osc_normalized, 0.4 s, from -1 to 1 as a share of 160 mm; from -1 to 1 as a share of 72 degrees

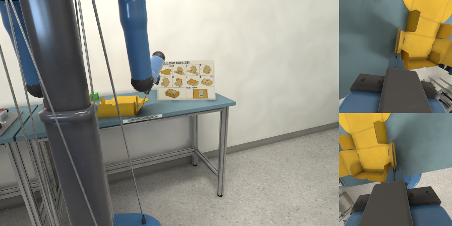R 476 -205 979, 19 37 -91, 9 -93 -36, 6. L 467 196 979, 21 -36 -91, -1 -93 37, 2. Base. Camera -806 -338 1302, 94 0 -34, -1 -100 -4

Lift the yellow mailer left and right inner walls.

[-0.001, -0.004, -0.001, 0.002, -0.001, 0.000, 1.00, -0.003, 0.002, -0.005, -0.001, -0.003, -0.001, 1.00, 0.000, 0.000, 0.000]
